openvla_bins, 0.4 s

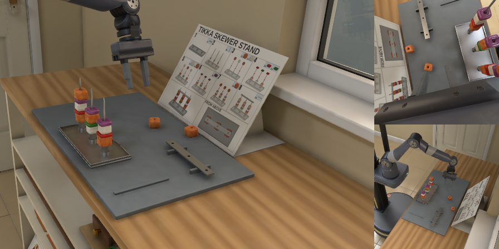R -138 -116 1286, 17 98 8, -81 19 -55, 43. Base. Camera 585, 6 -91 -42

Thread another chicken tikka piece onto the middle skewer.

196 152 135 129 123 125 99 128 128 128
